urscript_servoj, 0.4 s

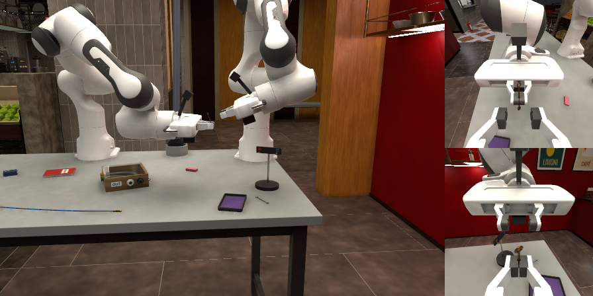R joints -3 46 52 111 110 43 16, 492 196 1070, 0 100 0, 100 0 0, 1. L joints 27 1 -35 142 72 79 38, 492 242 1107, 0 -94 -34, -100 0 0, 30. Camera 1526 284 1250, -97 -5 -24, -5 100 -1
servoj([-0.0502, 0.7964, 0.9017, 1.9309, 1.9215, 0.7545, 0.2818]) # right
rq_move(250) # right
servoj([0.4672, 0.0090, -0.6058, 2.4861, 1.2515, 1.3808, 0.6555]) # left
rq_move(159) # left

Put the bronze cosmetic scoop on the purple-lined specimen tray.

servoj([-0.0495, 0.7974, 0.9009, 1.9295, 1.9179, 0.7557, 0.2834]) # right
rq_move(255) # right
servoj([0.4845, 0.0159, -0.5846, 2.4937, 1.2862, 1.3574, 0.6488]) # left
rq_move(190) # left
